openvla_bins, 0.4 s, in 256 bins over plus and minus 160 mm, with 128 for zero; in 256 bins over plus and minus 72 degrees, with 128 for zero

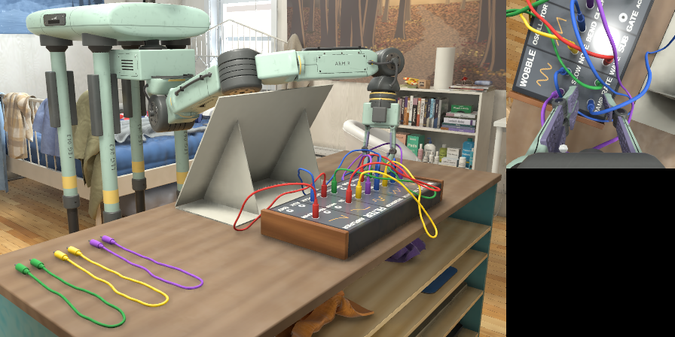R 305 -11 1224, -6 100 4, -93 -8 35, 42. Base. Camera 368, 0 -97 -24

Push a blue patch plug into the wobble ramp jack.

127 70 110 128 128 128 88 128 128 128
